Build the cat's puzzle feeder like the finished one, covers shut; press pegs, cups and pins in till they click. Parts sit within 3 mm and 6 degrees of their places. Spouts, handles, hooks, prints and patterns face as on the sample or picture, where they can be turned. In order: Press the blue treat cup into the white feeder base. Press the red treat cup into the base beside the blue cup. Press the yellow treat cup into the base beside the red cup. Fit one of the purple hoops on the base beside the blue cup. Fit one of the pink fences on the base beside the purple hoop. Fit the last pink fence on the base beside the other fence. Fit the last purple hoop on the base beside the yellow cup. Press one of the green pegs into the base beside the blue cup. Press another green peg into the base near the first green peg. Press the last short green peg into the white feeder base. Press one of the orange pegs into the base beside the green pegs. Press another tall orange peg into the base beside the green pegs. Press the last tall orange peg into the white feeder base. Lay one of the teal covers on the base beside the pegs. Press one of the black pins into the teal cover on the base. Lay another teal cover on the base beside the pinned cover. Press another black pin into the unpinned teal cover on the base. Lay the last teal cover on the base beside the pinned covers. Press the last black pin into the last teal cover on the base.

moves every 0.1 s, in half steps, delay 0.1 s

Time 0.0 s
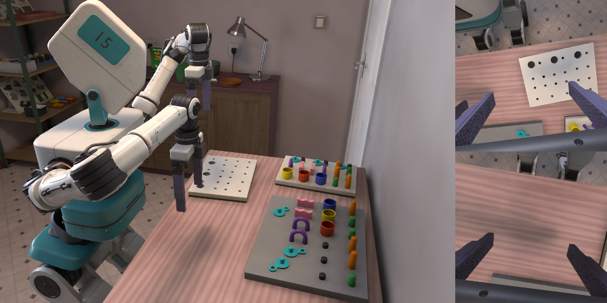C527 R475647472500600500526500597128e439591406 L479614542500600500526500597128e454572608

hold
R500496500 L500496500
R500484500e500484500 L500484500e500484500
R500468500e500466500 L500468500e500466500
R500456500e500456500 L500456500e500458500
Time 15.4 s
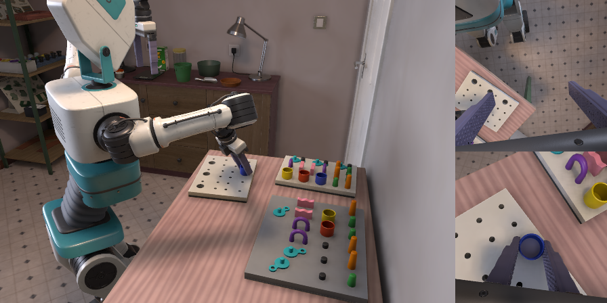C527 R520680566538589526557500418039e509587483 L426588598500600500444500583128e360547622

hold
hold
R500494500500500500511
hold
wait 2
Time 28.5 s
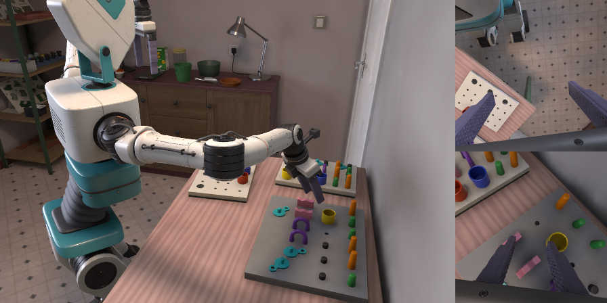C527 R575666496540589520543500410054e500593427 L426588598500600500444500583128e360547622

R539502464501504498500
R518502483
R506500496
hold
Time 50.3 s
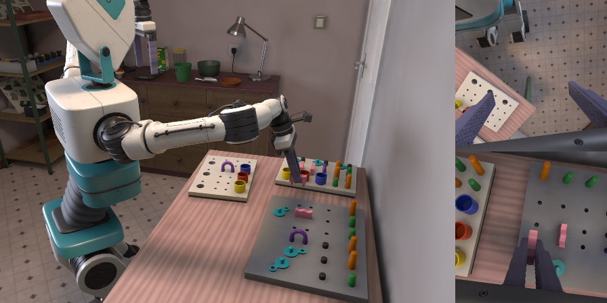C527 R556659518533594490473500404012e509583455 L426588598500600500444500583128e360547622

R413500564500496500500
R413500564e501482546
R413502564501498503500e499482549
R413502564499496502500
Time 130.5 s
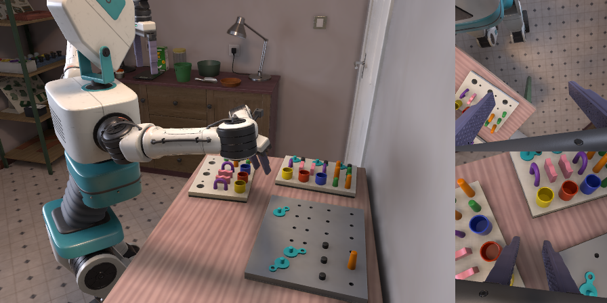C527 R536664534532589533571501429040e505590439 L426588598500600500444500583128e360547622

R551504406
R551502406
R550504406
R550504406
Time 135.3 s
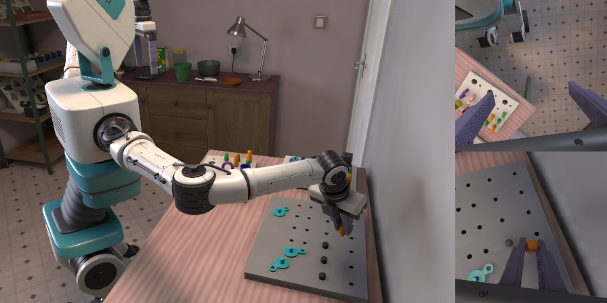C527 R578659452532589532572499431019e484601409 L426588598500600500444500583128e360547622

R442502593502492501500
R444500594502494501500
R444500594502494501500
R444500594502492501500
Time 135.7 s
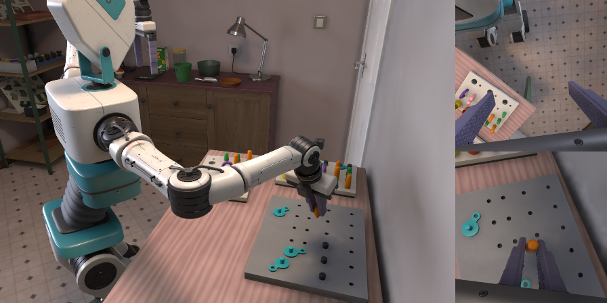C527 R566659473530589534575500434019e483602408 L426588598500600500444500583128e360547622

R443500591502492501500
R443500591499492502500e521484522
R444500594500492500500e525478528
R444498594500494500500
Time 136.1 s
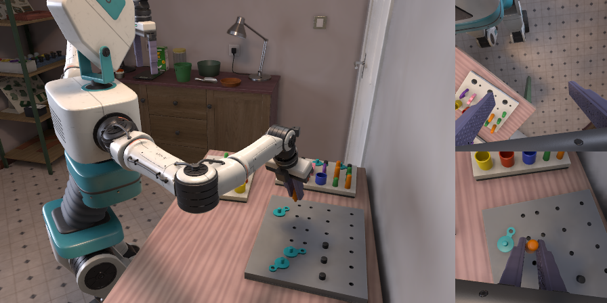C527 R553659493528589536579500438019e487600411 L426588598500600500444500583128e360547622

R445500592502494501500
R445500592502492501500
R445500592502492501500
R443500591500494500500e540472562
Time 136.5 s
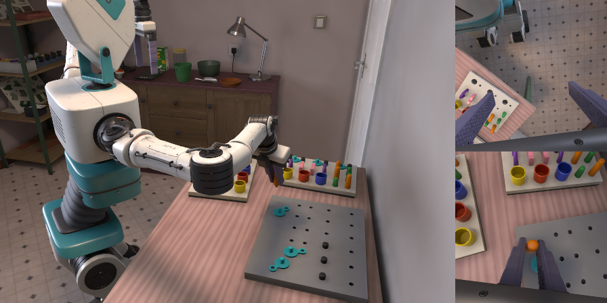C527 R541659514527589537582500443019e495595419 L426588598500600500444500583128e360547622

R443500591500494500500e538466570
R445498592502494501500
R445498592502492501500
R445500592500492500500
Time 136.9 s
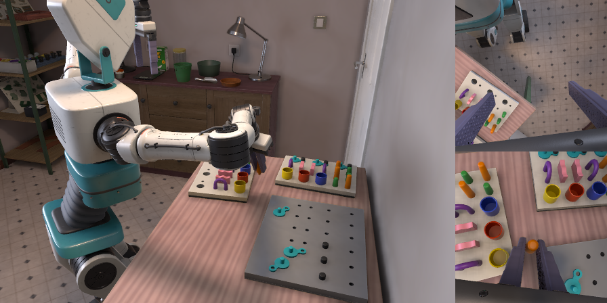C527 R528659535525589538584500446019e503589435 L426588598500600500444500583128e360547622

R444500594500494500500
R442500593502494501500e518478594
R445498592502492501500
R446498590502492501500
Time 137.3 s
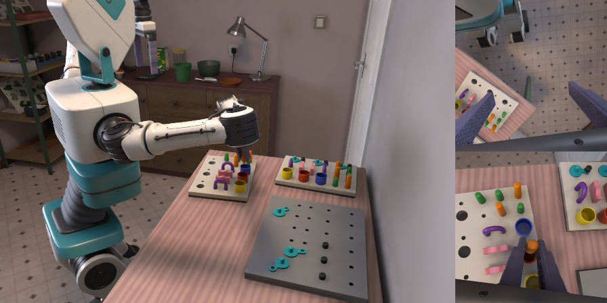C527 R514659558522589539587500451019e510584461 L426588598500600500444500583128e360547622

R445502592500494500500
R446508590501494498500
R449520583503492499500e489504591
R466550557
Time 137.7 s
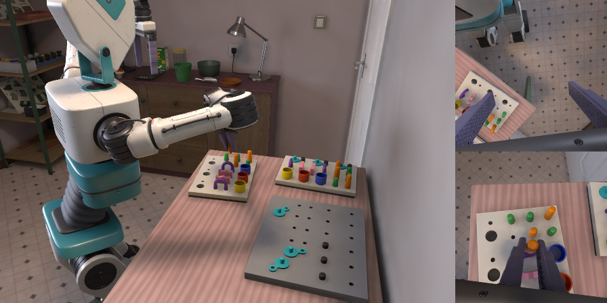C527 R504660576521589540589499455019e509583478 L426588598500600500444500583128e360547622

R484574528
R496568509
R499546502500500500500
R500524500
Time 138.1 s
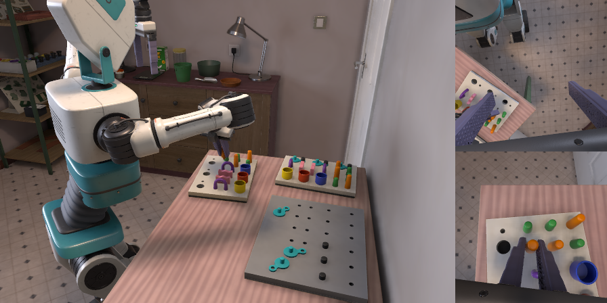C527 R499673584520589541590500457019e509590488 L426588598500600500444500583128e360547622

hold
hold
hold
hold
R501506498
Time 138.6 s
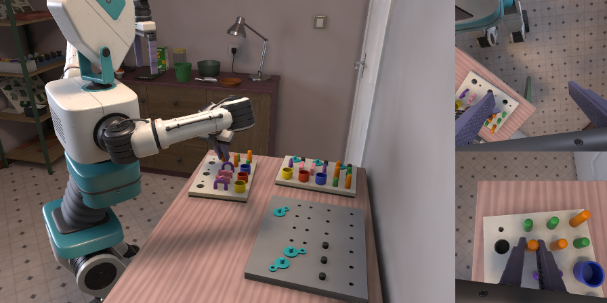C527 R499676584520589541590500457019e509591489 L426588598500600500444500583128e360547622

R501514498
R501518498
R500516500
R500510500
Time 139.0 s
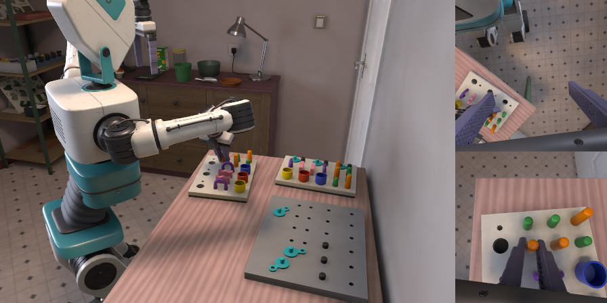C527 R499679584520589541590500457019e509593489 L426588598500600500444500583128e360547622

hold
hold
R500518496497500501500
R500532494495500502500
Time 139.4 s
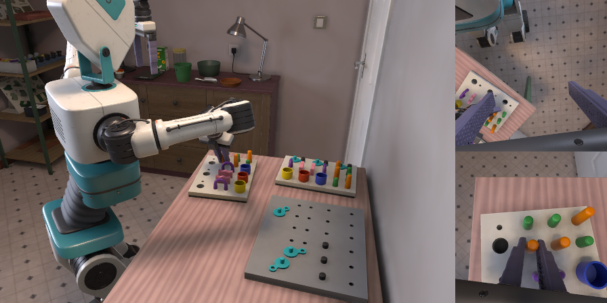C527 R499680584520589541590500457019e509594489 L426588598500600500444500583128e360547622

R500540489494502504500e499510508
R499548487491502505500e498512510
R499550487e499518508
R499546487e500518504
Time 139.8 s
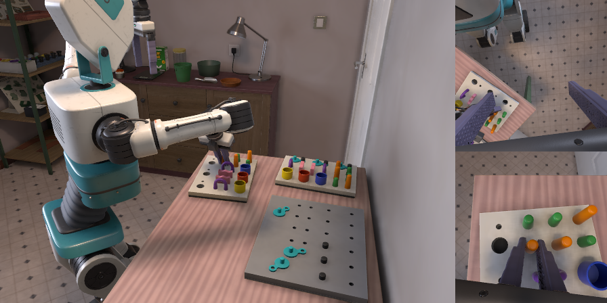C527 R499681584520589541590500457019e509594490 L425588597500600500444500583128e360547622

R499524493495500502500
R501500498500500500500
R500496500
R500494500
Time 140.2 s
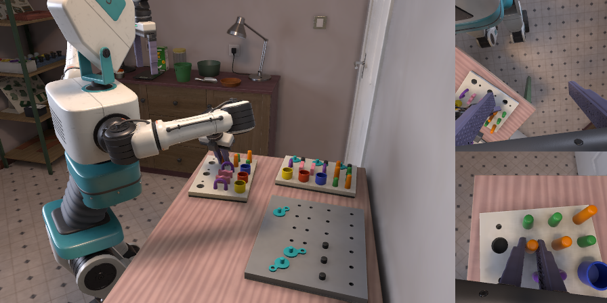C527 R499681584519589541590500457019e509594490 L426589598500600500444500583128e360547622

hold
hold
R500494500500500500512
hold
hold
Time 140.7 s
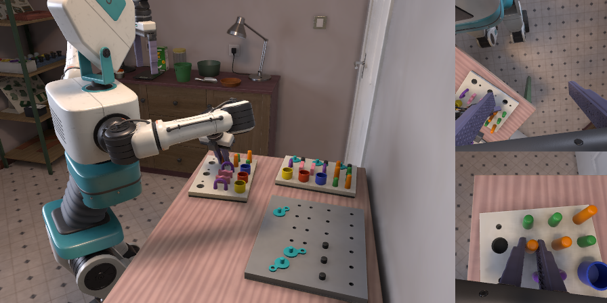C527 R499681584519589541590500457019e509594490 L426588598500600500444500583128e360547622

hold
hold
hold
R501500498
R501482498
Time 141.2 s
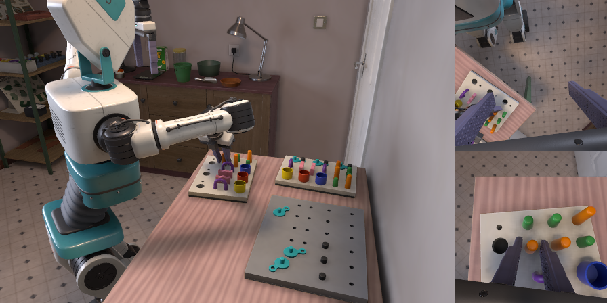C527 R499680584519589541590500457031e509593490 L426588598500600500444500583128e360547622

R501460498
R504434491
R512422477500502500500
R528442449500506500500e505464440
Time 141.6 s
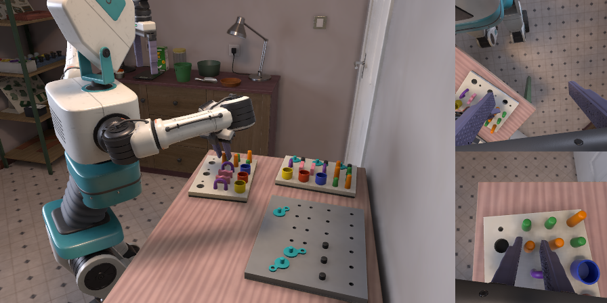C527 R500669582520589541590500457031e509587484 L426588598500600500444500583128e360547622

R543474422500510500540e508478417
R552496411500512500540
R553504407500512500540
R551504406500512500540
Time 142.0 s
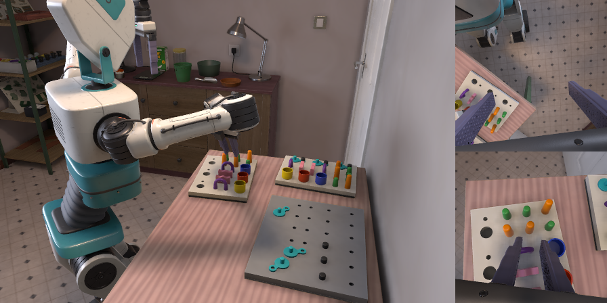C527 R509664565523589540587500450031e510585464 L426588598500600500444500583128e360547622

R551506406497512501540e490508407
R551508406497512501536e484508413
R551506408498510499500e478512411
R551506408498510499500
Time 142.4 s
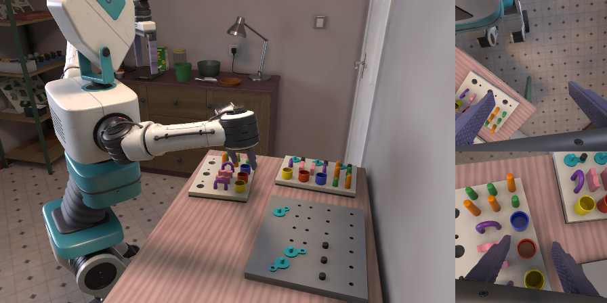C527 R519665547525589538583501444071e508587448 L426588598500600500444500583128e360547622

R553506407500512500500
R553504407500512500500
R551504408498512499500
R551506408498512499500
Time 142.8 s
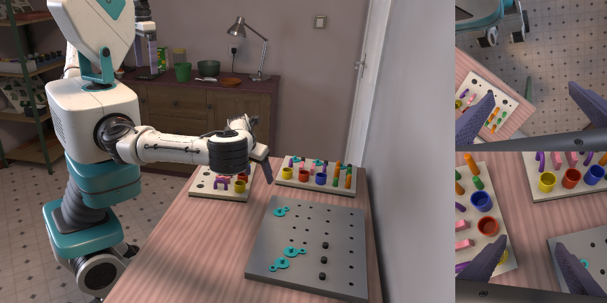C527 R531666526529589536578501437084e501593429 L426588598500600500444500583128e360547622

R550508410500512500500
R547520418500510500500
R540532430498510499500
R523538460
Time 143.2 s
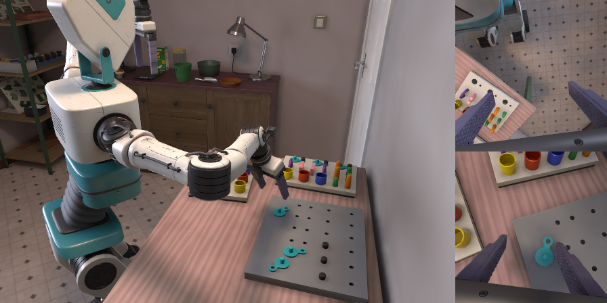C527 R541668507531589534572501431084e491599415 L426588598500600500444500583128e360547622

R507536488
R501522498
hold
R500500500
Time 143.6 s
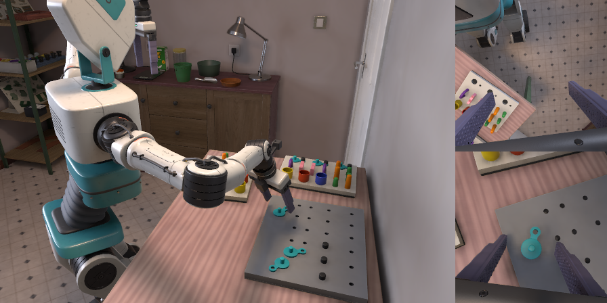C527 R544675501532589532570500429084e490601414 L426588598500600500444500583128e360547622

hold
R500502500500500500460
R503508499500500500460e499494502
R503518497500500500460e503494503
R503522499500500500460
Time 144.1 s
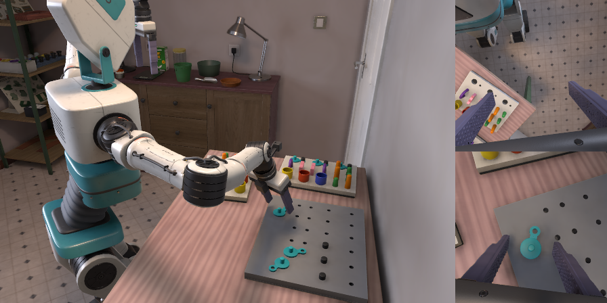C527 R545677501533589532570500429054e490600414 L426588598500600500444500583128e360547622

R498526499500500500476
R500516500
hold
hold
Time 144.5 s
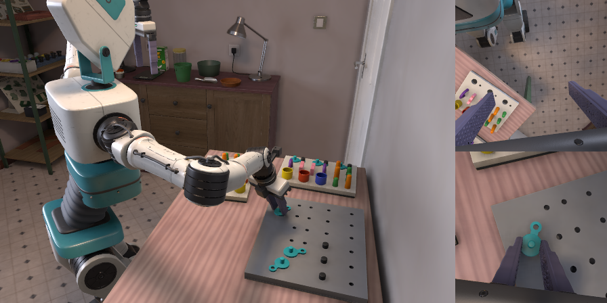C527 R545680501533589532570500429030e491600414 L426588598500600500444500583128e360547622

R498502499499500502470
hold
R500502500500500500500
hold
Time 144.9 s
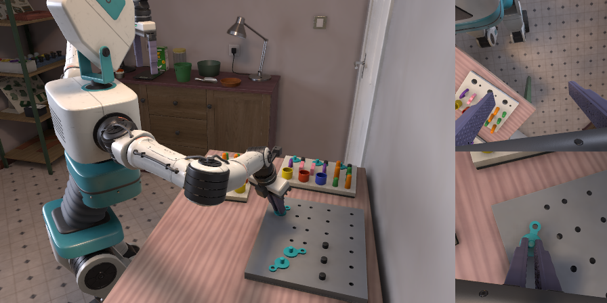C527 R545680501532589532570500429011e491600415 L426588598500600500444500583128e360547622

hold
hold
R500484500
R500462500
R498432506
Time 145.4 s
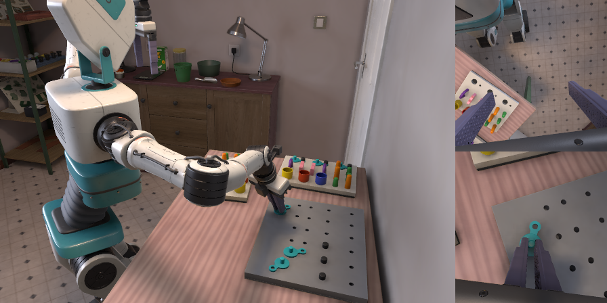C527 R545676501532589532570500429011e490600414 L426588598500600500444500583128e360547622

R492414514500498500500
R473432539500492500500
R455460568500484500500
R446482584500480500500e536470545
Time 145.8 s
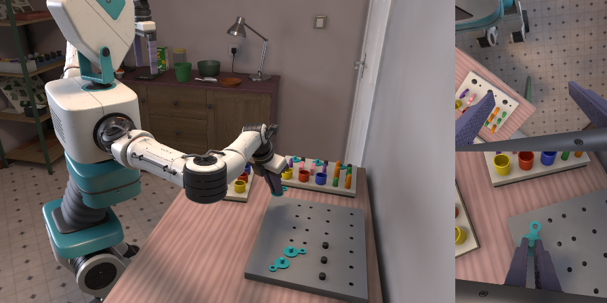C527 R539662509531589534575500433011e492597416 L426588598500600500444500583128e360547622

R442494589500478500500e539470553
R442498589502478501500e537474556
R440502588502480501500e536474560
R440500588500480500500
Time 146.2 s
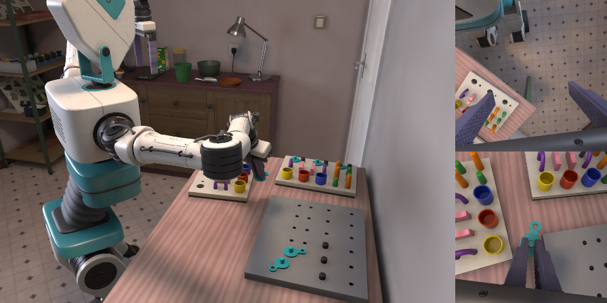C527 R528661527525589538583500445011e499592426 L426588598500600500444500583128e360547622

R442498589500480500500
R443500587502480501500
R443500587502480501500e524482579
R441500586502480501500e519480586
